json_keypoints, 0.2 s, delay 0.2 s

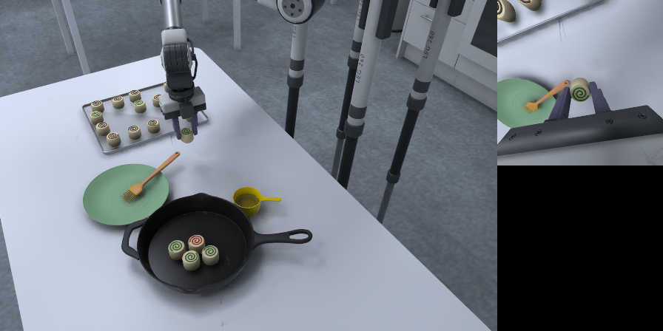R 606 20 855, -1 0 -100, -99 10 1, 36. Base. Camera 921 905 1590, -37 -63 -68, -87 50 0
{"arm": {"points": [607.1, 21.1, 975.1, 633.8, 17.7, 854.9, 578.6, 23.3, 855.3]}, "base": [0.0, 0.0, 0.000]}

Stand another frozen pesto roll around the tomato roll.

{"arm": {"points": [633.1, 136.2, 976.4, 657.1, 123.8, 856.2, 607.6, 148.5, 856.5]}}
